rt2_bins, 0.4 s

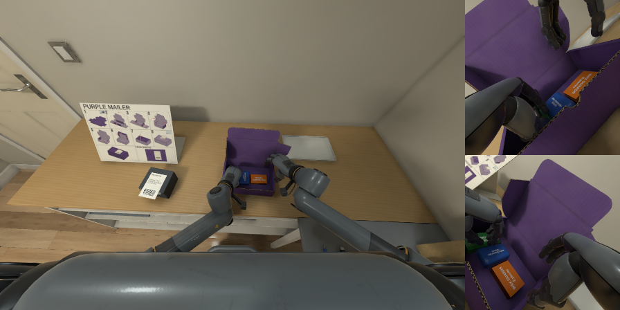R 457 -174 111, 21 13 -97, 91 34 24, 63, tips 17 7 123, 27 86 125, 6 86 125, -16 86 121. L 453 -20 40, 32 -10 -94, -89 31 -34, 5, tips 17 -39 121, 25 -59 123, 6 -61 124, -14 -63 121. Base. Head 0 55. Camera 120 1 710, 58 0 -82, 0 -100 0

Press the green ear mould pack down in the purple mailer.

0 150 54 146 141 160 132 89 128 128 128 128 128 128 128 128 128 128 128 128 128 128 125 128 129 127 197 128 137 130 128 124 129 128 127 128 128 128 128 128 128 128 128 128
